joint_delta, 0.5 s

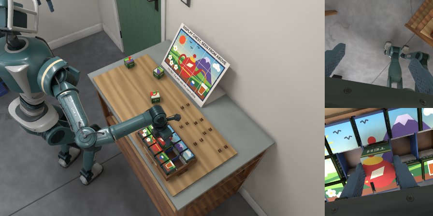R joints 114 122 -105 91 -108 89 -9, 181 -697 908, 6 -14 -99, -35 -93 11, 47. L joints -19 129 24 101 126 -83 24, 414 358 1104, 0 0 -100, 0 -100 0, 110. Torso joints 375. Base. Camera -322 -1051 2011, 48 35 -81, 59 -81 0

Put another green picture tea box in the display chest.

R501472469445536502481496 L500500500499500500500500 B500500500
